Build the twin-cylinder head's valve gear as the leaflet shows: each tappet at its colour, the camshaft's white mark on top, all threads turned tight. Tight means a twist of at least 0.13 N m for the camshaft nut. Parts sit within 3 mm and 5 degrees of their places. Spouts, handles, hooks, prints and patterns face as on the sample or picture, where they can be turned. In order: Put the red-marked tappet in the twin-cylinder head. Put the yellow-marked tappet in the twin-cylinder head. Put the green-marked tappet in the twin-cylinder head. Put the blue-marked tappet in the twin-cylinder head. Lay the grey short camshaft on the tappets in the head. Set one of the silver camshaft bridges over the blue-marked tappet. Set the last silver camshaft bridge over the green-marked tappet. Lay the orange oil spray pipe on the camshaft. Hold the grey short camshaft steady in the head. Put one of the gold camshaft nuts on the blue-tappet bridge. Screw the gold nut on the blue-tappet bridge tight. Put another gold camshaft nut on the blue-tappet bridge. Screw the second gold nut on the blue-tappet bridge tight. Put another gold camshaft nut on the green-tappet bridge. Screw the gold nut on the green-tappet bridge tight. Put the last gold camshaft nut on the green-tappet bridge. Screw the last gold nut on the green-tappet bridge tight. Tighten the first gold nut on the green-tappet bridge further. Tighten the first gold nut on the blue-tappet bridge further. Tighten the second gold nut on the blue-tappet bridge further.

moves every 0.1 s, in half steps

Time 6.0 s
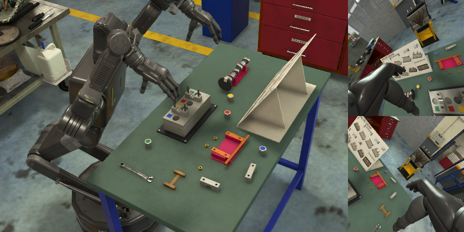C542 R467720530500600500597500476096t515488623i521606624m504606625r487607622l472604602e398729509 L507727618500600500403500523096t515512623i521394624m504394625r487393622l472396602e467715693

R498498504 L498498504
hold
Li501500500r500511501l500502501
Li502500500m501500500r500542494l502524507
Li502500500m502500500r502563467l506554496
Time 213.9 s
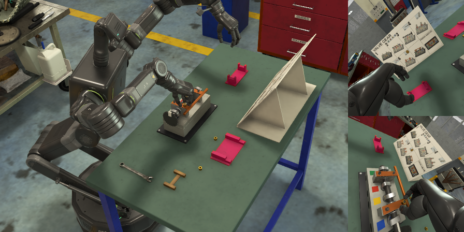C542 R485782587500600499596500527008t515530624i515563625m507543574r490540565l478539558e421734514 L536764669500600500418500558046t514484625i524424625m506423625r490460566l479461559e466744736

R500498500502398500500l500500501e514598453
R500498500502396500500e547624468
R500500498500394502500e565628492
R498500498500390502500l501500501
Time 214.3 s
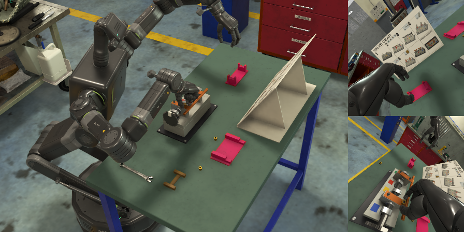C542 R485782587499600499551501586008t515530624i515563625m507544574r490540566l478539559e428757508 L536764669500600500418500558046t514484625i524424625m506423625r490460566l479461559e466744736

R498500500502386500500
R498498502502394498500
R498498502500412500500
R498498502500446500500
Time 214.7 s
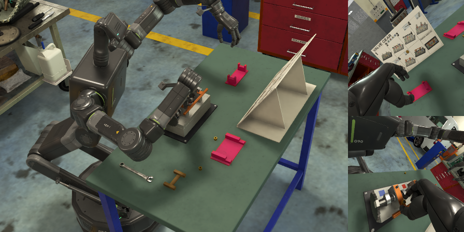C542 R485782587499600500484500599008t515530624i515563625m507544574r490540566l479539560e441765516 L536764669500600500418500558046t514484625i524424625m506423625r490460566l479461559e466744736

hold
hold
hold
R498498498500500500500
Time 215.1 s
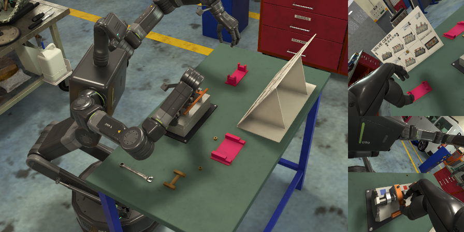C542 R485782587500600500480500598008t515530624i515563625m507544574r490540566l479539560e443765517 L536764669500600500418500558046t514484625i524424625m506423625r490460566l479461559e466744736

hold
R498498500t500504500i501496500
R498498500500502500500i501495500
R496498500500506500500t500504500
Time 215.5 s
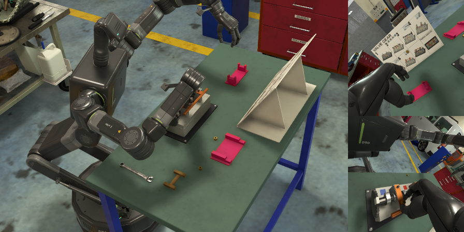C542 R485782587499600500480500598003t515533624i516560626m507544574r490540566l479539560e443765517 L536764669500600500418500558046t514484625i524424625m506423625r490460566l479461559e466744736

R496498498500508498500i500497499
R498498498500512498500t501507498i501493498m500500498r500500498l500500498
R498498498500522500500t501512496i502488496m500500497r500500497
R498498500500540500500t501513495i502487495m500500497l501500497
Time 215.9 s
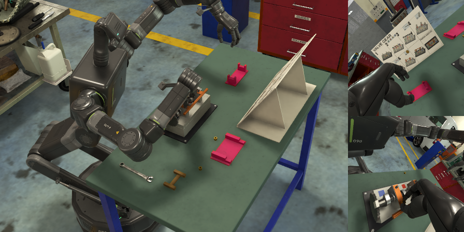C542 R486782587500600500494500600000t515535624i516558625m507544572r490540564l479539558e441765515 L536764669500600500418500558046t514484625i524424625m506423625r490460566l479461559e466744736

R496498498500560500500t501513496i502487495m500500497r500500497
R496498498500578500500m500500497r500500497l501500498e451476466
R498498498498594500500m500500497l500500498
R496498498500604500500m500500497r500500497l500500498
